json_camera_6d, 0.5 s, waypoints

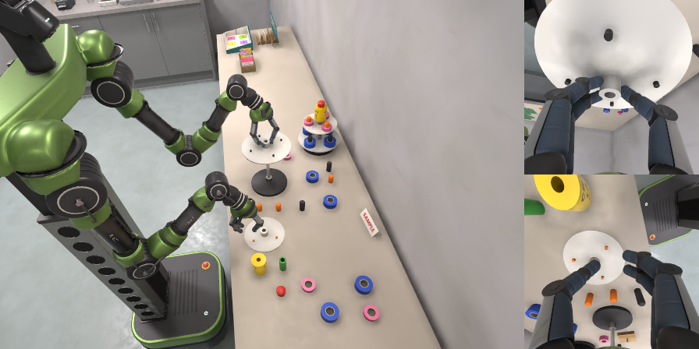R -52 192 1116, 8 67 73, -98 -7 17, 31, tips 0 -25 146, 12 24 147, -12 24 146. L 16 -128 1213, 17 90 40, 95 -26 18, 20, tips 0 19 144, 12 -19 146, -12 -18 146. Base. Camera 1044, -7 -68 -73
{"right": {"position": [-0.052, 0.192, 1.116], "rotation": [-0.168, 0.734, -0.658, -0.983, -0.074, 0.169], "gripper": 0.031, "thumb": [0.000, -0.025, 0.146], "index": [0.012, 0.024, 0.147], "middle": [-0.012, 0.024, 0.146]}, "left": {"position": [0.016, -0.128, 1.213], "rotation": [-0.262, -0.353, 0.898, 0.950, -0.259, 0.175], "gripper": 0.020, "thumb": [0.000, 0.019, 0.144], "index": [0.012, -0.019, 0.146], "middle": [-0.012, -0.018, 0.146]}, "base": [0.000, 0.000, 0.000]}

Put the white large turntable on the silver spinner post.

{"right": {"position": [-0.052, 0.193, 1.116], "rotation": [-0.168, 0.735, -0.657, -0.983, -0.074, 0.169], "gripper": 0.031, "thumb": [0.000, -0.025, 0.146], "index": [0.012, 0.024, 0.147], "middle": [-0.012, 0.023, 0.146]}, "left": {"position": [0.022, -0.081, 1.263], "rotation": [-0.262, -0.353, 0.898, 0.950, -0.259, 0.175], "gripper": 0.006, "thumb": [0.000, 0.006, 0.140], "index": [0.012, -0.006, 0.142], "middle": [-0.012, -0.008, 0.143]}, "base": [0.000, 0.000, 0.001]}
